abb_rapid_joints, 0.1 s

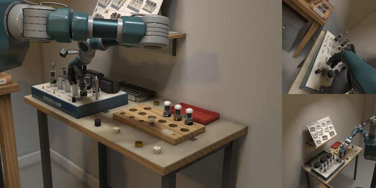R joints 82 65 -103 137 54 -41 23, 382 -72 940, 8 2 -100, 51 86 6, 58, tips 15 11 125, 24 86 126, 6 84 125, -10 40 66, -21 40 60. Torso joints 727. Base. Camera -825 -877 1361, 87 38 -31, 40 -92 1
MoveAbsJ [82.1,65.1,-103.5,136.5,54.4,-40.8,22.7], vmax, fine, tool0;
g_MoveTo 58.2;
Set_thumb [15.1,11.3,124.5];
Set_index [23.5,85.6,125.5];
Set_middle [6.0,83.6,125.4];
Set_ring [-9.7,40.0,66.3];
Set_little [-20.9,39.5,59.7];
Set_torso [726.9];
Set_base [0.0,0.0,0.0];

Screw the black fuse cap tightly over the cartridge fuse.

MoveAbsJ [83.0,72.9,-108.0,135.6,64.0,-35.1,2.6], vmax, fine, tool0;
g_MoveTo 39.7;
Set_thumb [15.1,20.3,124.5];
Set_index [23.5,73.6,125.5];
Set_middle [6.0,73.6,125.4];
Set_little [-20.7,39.5,59.9];
